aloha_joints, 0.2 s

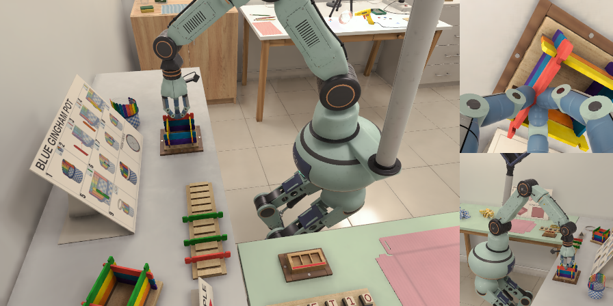R joints 20 22 97 5 50 -108, 455 -174 89, 0 0 -100, 8 100 0, 0, tips 0 -9 146, 6 4 144, -4 4 146. Torso joints 191. Base. Camera 481 720 674, -18 -73 -66, -97 23 1
[0.357, 0.390, 1.701, 0.081, 0.878, -1.893, 0.00, 0.000, -0.009, 0.146, 0.006, 0.004, 0.144, -0.004, 0.004, 0.146, 0.191, 0.000, 0.000, 0.000]

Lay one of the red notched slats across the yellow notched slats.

[0.356, 0.392, 1.702, 0.081, 0.876, -1.893, 0.21, 0.000, 0.011, 0.132, -0.018, -0.010, 0.125, 0.020, -0.011, 0.124, 0.191, 0.000, 0.000, 0.000]
